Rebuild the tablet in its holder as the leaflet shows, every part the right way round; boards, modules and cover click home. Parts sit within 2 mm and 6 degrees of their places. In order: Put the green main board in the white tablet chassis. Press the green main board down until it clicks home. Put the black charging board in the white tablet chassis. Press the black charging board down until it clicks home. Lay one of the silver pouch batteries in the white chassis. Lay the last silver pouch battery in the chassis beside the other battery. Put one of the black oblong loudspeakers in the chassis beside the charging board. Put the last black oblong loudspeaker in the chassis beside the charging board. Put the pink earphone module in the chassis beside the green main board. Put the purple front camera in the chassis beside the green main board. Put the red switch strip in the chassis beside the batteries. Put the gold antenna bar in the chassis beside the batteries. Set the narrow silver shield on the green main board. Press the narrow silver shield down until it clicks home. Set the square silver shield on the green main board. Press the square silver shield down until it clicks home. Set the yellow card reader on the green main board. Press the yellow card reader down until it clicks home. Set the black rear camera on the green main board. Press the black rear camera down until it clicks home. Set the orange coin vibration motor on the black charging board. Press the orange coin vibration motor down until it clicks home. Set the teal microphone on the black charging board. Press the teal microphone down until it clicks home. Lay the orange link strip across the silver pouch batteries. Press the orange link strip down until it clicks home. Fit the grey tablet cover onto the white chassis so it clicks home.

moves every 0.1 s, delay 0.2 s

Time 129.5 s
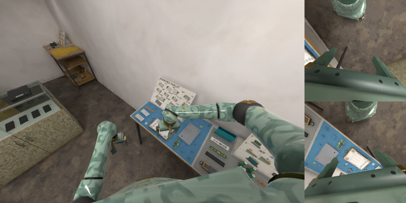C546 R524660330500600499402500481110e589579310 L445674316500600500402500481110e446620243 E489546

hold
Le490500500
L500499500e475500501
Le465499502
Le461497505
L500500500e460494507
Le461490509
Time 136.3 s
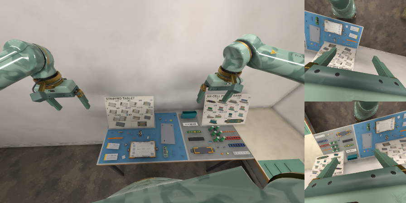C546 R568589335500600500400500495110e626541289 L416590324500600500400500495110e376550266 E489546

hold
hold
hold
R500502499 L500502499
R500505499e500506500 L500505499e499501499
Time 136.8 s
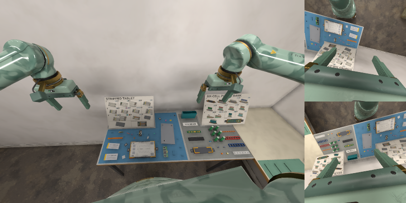C546 R568589335500600500400500495110e625541290 L416589324500600500400500495110e376550266 E489546

R500509499e500511500 L500508499e499501500
R500512500e500514500 L500512500e499506500
R500514500e500517500 L500515500e499511499
R500518500e500519500 L500518500e499513500
R500521500e500521500 L500521500e499515500
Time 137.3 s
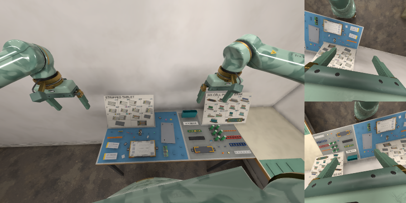C546 R568590335500600500400500495110e625542290 L416590324500600500400500495110e375548266 E489546

R500524499e500524500 L500524500e499519500
R500526499e500525500 L500526500e499521500
R500526500e500525500 L500526500e499522500
R500523500e500523501 L500522499e499520500
R500520500e500522501 L501520499e499519500
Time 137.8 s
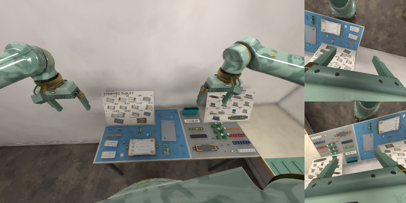C546 R568591334500600500400500495110e626541289 L416591324500600500400500495110e375545265 E489546

R500519500e500521500 L501520499e499518501
R501521499e500522500 L500521500e499519501
R500522499e500523501 L499521500e499520501
R500523500e500524501 L500524500e499522501
R500522500e500522501 L500522499e499520501
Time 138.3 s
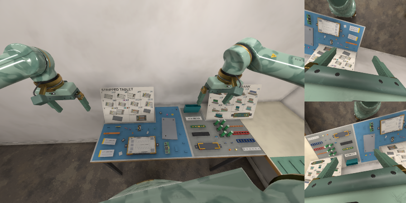C546 R569591333500600500400500495110e626543289 L416591323500600500400500495110e374545264 E489546

R500520500e500521501 L500520499e499518501
R500519500e500520501 L500518500e499518501
R500518499e500518501 L500518500e499517501
R500516499e500517501 L500516500e499516501
R500515500e500517502 L500516499e499515501
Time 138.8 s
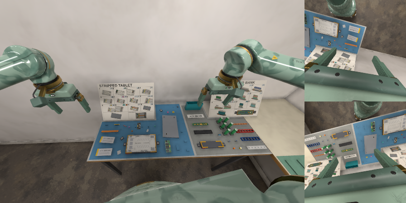C546 R569592332500600500400500495110e627544288 L417592321500600500400500495110e374545263 E489546

R500517500e500519502 L500518499e499517501
R500518500e500519502 L500518500e499517502
R500521500e500521502 L500519500e499519502
R500519500e500520502 L500519500e498519502
R500520499e501522502 L500521500e498520502
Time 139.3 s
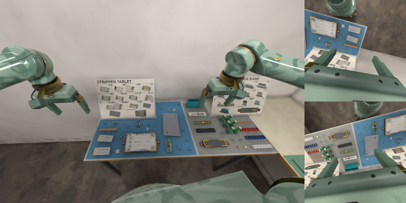C546 R569591330500600500400500495110e627544286 L417591319500600500400500495110e374544262 E489546

R500522499e501524502 L500522499e498521502
R500524500e501524502 L500523499e498522502
R500523500e500524502 L500523500e498522502
R500519499e500521502 L500520500e498519503
R500521499499500500500e501521502 L500520500e498520503
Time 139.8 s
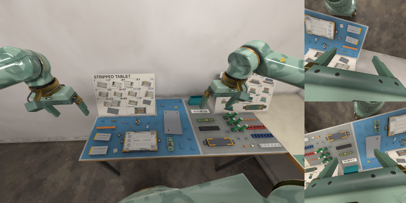C546 R570591327500600500400500495110e628544284 L417591317500600500400500495110e373543260 E489546

R500522500e501523502 L500522499e498522503
R500520500e501522502 L500521500e498520503
R500521500e501523502 L500521500e498520503
R500522499e501523502 L500521499e497521503
R500522499e501523502 L500521499499500500500e497522503
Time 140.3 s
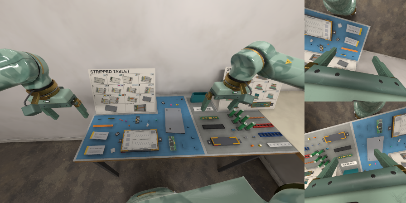C546 R570591324500600499400500495110e629543282 L418591314500600500400500495110e373541257 E489546

R500522500e501524502 L500523499e497523503
R500521500e501523502 L500522500500500500500e497521503
R500522499e501523502 L500522500e497521502
R500519499e501521502 L500519499e497519502
R500519499e501520502 L500518499e497518502
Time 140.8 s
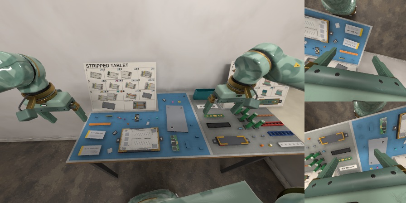C546 R571591319500600499400500495110e631545278 L419591309500600499400500495110e372542254 E489546

R500519499e501520502 L500518500e497519503
R501518500e501521502 L500517500e497519503
R501514500e501520502 L500514500e497517503
R500511499501500500500e501517502 L500511499e497514502
R500508499e500511501 L500508499
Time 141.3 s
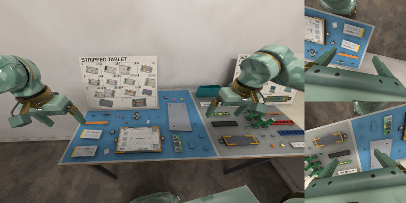C546 R572589314500600499400500495110e632545275 L420589304500600499400500495110e371541251 E489546

R500504499e499506501 L500504499
hold
hold
hold
hold
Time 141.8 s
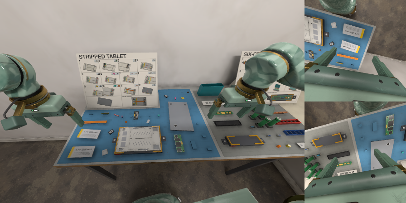C546 R572589313500600500400500495110e633545274 L420589303500600499400500495110e371540250 E489546

hold
L500500499501500500500 E504500
E519498
E538496
E546495
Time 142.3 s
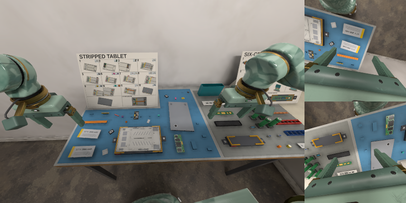C546 R574589311500600500400500497110e633545271 L421589304500600500400500497110e371540253 E490546

E535496
hold
hold
hold
hold
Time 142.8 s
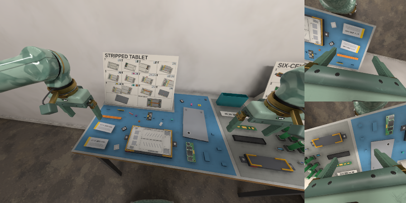C545 R586589299500600500401500513110e638546249 L434589316500600500401500513110e376540273 E500545

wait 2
R494500499500505500477 L502500505500505500460
R487499498500511500500 L503500511500511500460
R477498497500518500500 L503500516500518500465
R467496495500525500500 L503501518500525500500
R459496494500531500500 L504501519500529500500
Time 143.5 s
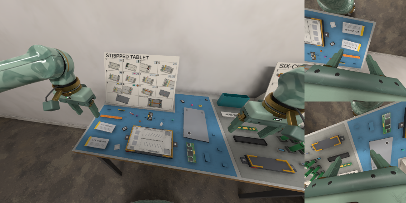C545 R580589298500600500404500528087e636547253 L435589320500600500404500528064e378541276 E500545

R456499494500534501500 L504502518500530500500
R455504494500535501500 L504503518501530500500
R456510493500536501500 L504505518501530500500
R460518494500536501500 L504507517501530500500
R464527495500536501500e473525527 L504508517501530500500
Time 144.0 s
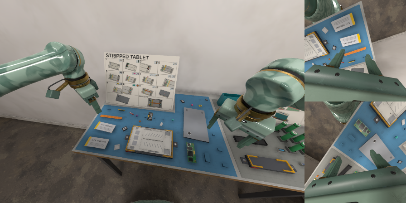C545 R558590294501600500438500579087e625554275 L437591330500600499433500574063e383546283 E500545

R471534495500535501500e480522518 L503510516500530500500
R478539496501533501500e486521509 L503511515500531500500
R486538498501528501500e491519501 L503512513501531500500
R491534498500523501500e495517497 L503513512501529500500
R495526498500517500500e498513497 L502515511501524500500
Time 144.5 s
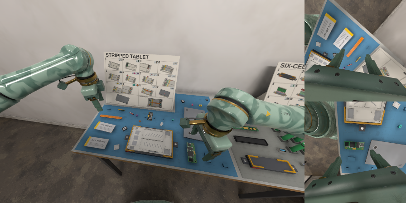C545 R544605292500600500490500600087e615564284 L439595338500600499478501598063e388551287 E500545

R498517499500511500500e499508497 L503515511501519500500
R499509500501506501500e501502498 L502511508501512500500
R500505500e501499499 L501507504500506500500
R500501499500501500500 L500503501500503500500
hold
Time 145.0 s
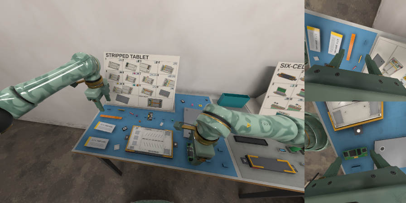C545 R542616292500600500514500599087e614569283 L440602343500600499514501599063e393559290 E500545

hold
hold
R500500500
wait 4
R500503499
R501506499500499501500
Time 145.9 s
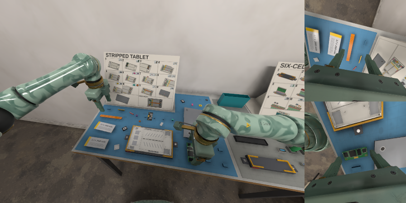C545 R542616292500600500514500599087e614569283 L440602344500600500515501599063e393559290 E500545

R501507499
R500506499
R500505499
R500503499
R500502499
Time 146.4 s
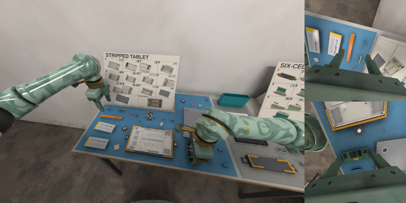C545 R542619291499600500513500599087e614571282 L440602344500600500515501599063e393559290 E500545

hold
R500500500
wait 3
R500500499500500500493
hold
hold
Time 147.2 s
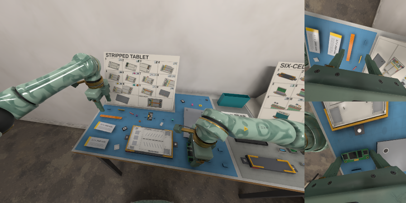C545 R542620291499600500513500599087e614571281 L440602344500600500515501599063e393559290 E500545

R500499500
hold
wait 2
R500500499500500500495
hold
hold
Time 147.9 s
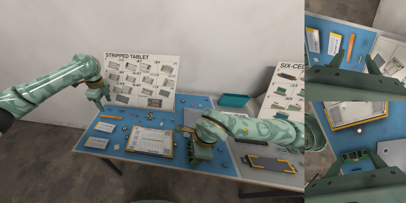C545 R542620291499600500513500599080e614571282 L440602344500600500515501599063e393559290 E500545

R500500500500500500504
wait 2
R500494499
R498487500
R490480502
R479477505
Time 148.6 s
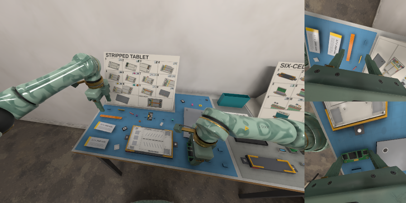C545 R542618291499600500513500599079e614570282 L440602344500600500515501599063e393559290 E500545

R464478509
R453482512e453488537
R447487513
R445492514
R445497513e447492521
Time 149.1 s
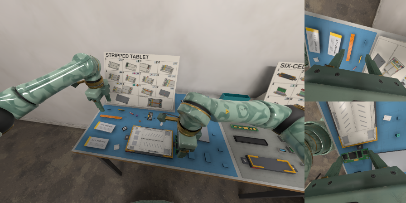C545 R522607296500600499513501599079e594564299 L440602344500600500515501599063e393559290 E500545

R445501514e447492516
R446505514e448497511
R448509513e450502506
R456511511e458499502
R465512509501501501500e468498500
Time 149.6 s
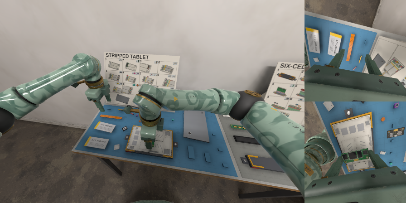C545 R494608303501600499513501599079e566562306 L440602343500600499515501599063e393559290 E500545

R478512506
R487511504
R494508502
R497504500
hold
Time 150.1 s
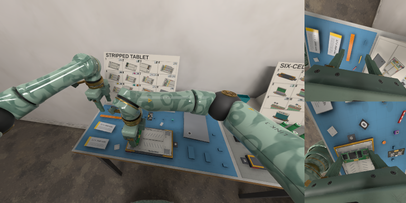C545 R482614306500600499514501599079e555562306 L440603344500600499515501599063e393560290 E500545

R500500500
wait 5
R501501499
R501503499
R501504499
R500503499
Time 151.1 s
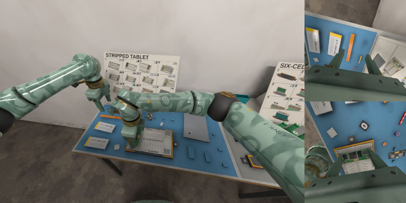C545 R482615306500600500514500599079e555563306 L440603344500600500515501599063e393560290 E500545

R500502499
R500502499
R500502500
hold
hold
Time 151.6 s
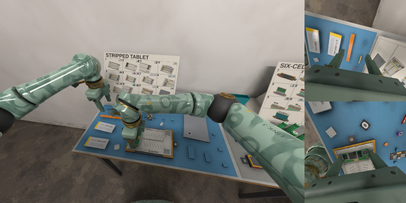C545 R482617306500600500514500599079e555564306 L440603344500600500515501599063e393560290 E500545

R500500499500499500500
hold
hold
R500500500500500500510
R500500500500500500503
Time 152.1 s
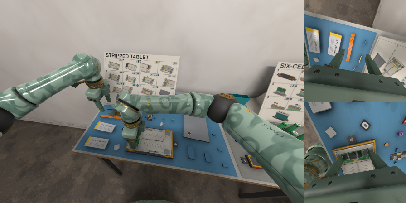C545 R482617306500600499514501599079e555564306 L440603344500600500515500599063e393560290 E500545

R500499500
R501497500
R501494501
R502494508
R502496516
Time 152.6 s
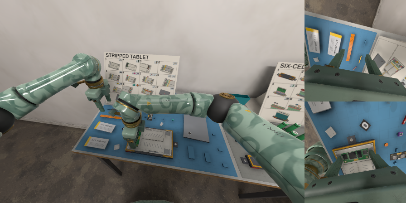C545 R482616306500600499514501599082e555563306 L440603344500600499515501599063e393560290 E500545

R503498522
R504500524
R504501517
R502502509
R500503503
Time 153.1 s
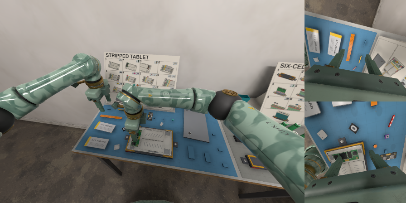C545 R483615315500600499514501599082e556561306 L440603344500600500515501599063e393560290 E500545

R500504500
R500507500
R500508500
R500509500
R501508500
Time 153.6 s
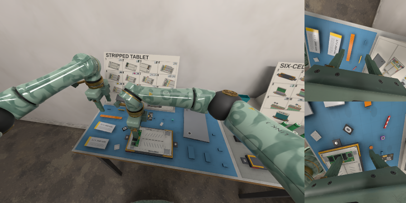C545 R484617318500600499514501599082e556562306 L440603344500600500515500599063e393560290 E500545

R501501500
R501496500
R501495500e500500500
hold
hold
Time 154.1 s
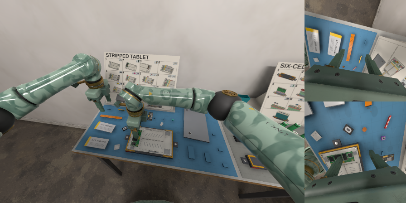C545 R484617317500600498514502599082e556562306 L440603344500600499515501599063e393560290 E500545

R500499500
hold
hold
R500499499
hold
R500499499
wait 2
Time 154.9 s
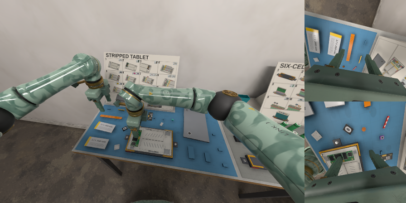C545 R484616318500600499514501599082e556562306 L440603344500600500515501599063e393560290 E500545

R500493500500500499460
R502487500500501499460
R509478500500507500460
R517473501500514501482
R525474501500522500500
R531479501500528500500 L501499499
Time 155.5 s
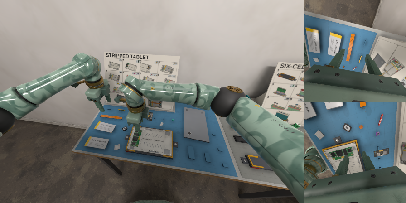C545 R486609318500600500520500598031e557559307 L440603344500600500515501599063e393560290 E500545

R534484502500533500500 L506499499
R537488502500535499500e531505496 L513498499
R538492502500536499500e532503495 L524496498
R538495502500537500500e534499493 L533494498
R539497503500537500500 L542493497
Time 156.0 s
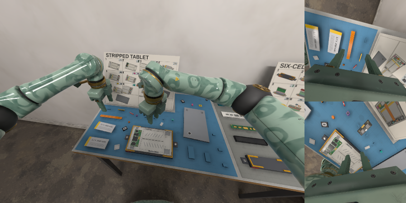C545 R506599319500600500574500567031e576557306 L446602343500600499515501599063e396559292 E500545

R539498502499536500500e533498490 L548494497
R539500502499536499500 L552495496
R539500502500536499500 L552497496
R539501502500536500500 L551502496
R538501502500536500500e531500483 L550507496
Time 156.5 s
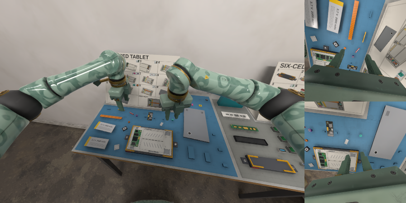C545 R524599321500600500599500513031e591557302 L468599342499600500515501599063e408557300 E500545

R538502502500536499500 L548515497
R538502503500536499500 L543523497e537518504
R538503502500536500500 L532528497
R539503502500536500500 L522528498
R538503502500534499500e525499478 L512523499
